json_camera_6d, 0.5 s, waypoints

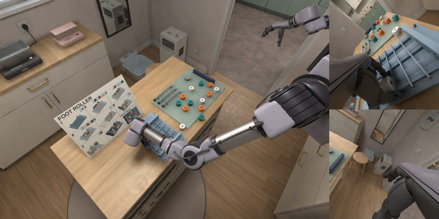R 657 -431 1092, 0 58 81, -50 -70 50, 96, tips 15 -12 123, 26 105 124, 5 106 125, -16 106 122, -40 102 103. L -103 163 1054, -12 48 87, -56 69 -46, 18, tips 15 -23 124, 22 -68 126, 5 -44 66, -12 -41 59, -27 -39 54. Base. Camera 1837, 0 -58 -81
{"right": {"position": [0.657, -0.431, 1.092], "rotation": [-0.863, 0.410, -0.293, -0.505, -0.702, 0.502], "gripper": 0.096, "thumb": [0.015, -0.012, 0.123], "index": [0.026, 0.105, 0.124], "middle": [0.005, 0.106, 0.125], "ring": [-0.016, 0.106, 0.122], "little": [-0.040, 0.102, 0.103]}, "left": {"position": [-0.103, 0.163, 1.054], "rotation": [0.820, 0.541, -0.184, -0.558, 0.688, -0.463], "gripper": 0.018, "thumb": [0.015, -0.023, 0.124], "index": [0.022, -0.068, 0.126], "middle": [0.005, -0.044, 0.066], "ring": [-0.012, -0.041, 0.059], "little": [-0.027, -0.039, 0.054]}, "base": [0.000, 0.000, 0.000]}

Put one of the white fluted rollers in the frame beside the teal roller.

{"right": {"position": [0.657, -0.431, 1.092], "rotation": [-0.863, 0.410, -0.294, -0.505, -0.702, 0.502], "gripper": 0.096, "thumb": [0.015, -0.012, 0.123], "index": [0.026, 0.105, 0.124], "middle": [0.005, 0.106, 0.125], "ring": [-0.016, 0.106, 0.122], "little": [-0.040, 0.102, 0.103]}, "left": {"position": [-0.103, 0.163, 1.055], "rotation": [0.820, 0.542, -0.184, -0.558, 0.687, -0.466], "gripper": 0.020, "thumb": [0.015, -0.022, 0.124], "index": [0.022, -0.069, 0.126], "middle": [0.005, -0.044, 0.065], "ring": [-0.012, -0.042, 0.058], "little": [-0.028, -0.039, 0.053]}, "base": [0.000, 0.000, 0.000]}
